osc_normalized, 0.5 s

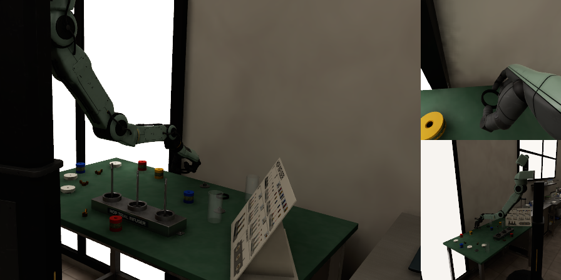R 791 -189 49, 27 21 -94, 63 -78 0, 29, tips 21 23 130, 22 89 132, 8 52 85, -13 49 75. Base. Camera -1078 -795 660, 94 25 -23, 27 -96 5

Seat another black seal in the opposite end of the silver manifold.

[-0.326, -0.064, 0.251, 0.015, -0.015, 0.048, 0.52, 0.006, -0.003, 0.001, 0.000, 0.000, 0.000, 0.000, 0.000, 0.000, 0.000, 0.000, 0.000, 0.000, 0.000, 0.000]
